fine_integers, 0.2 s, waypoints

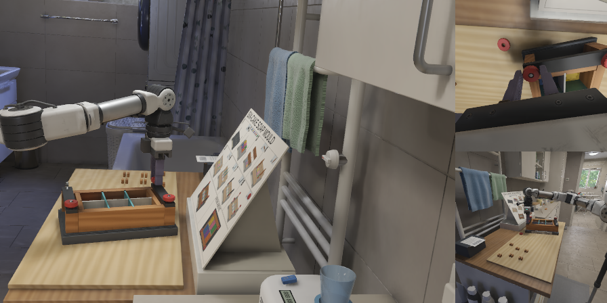R 767 -70 116, 0 0 -100, 27 -96 0, 33. Camera 760 -1424 552, 14 96 -25, 99 -13 7
76656,-6960,11569,31115,4322,-42,3303

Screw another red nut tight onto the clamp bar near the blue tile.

76654,-6966,11585,31121,4290,-38,8
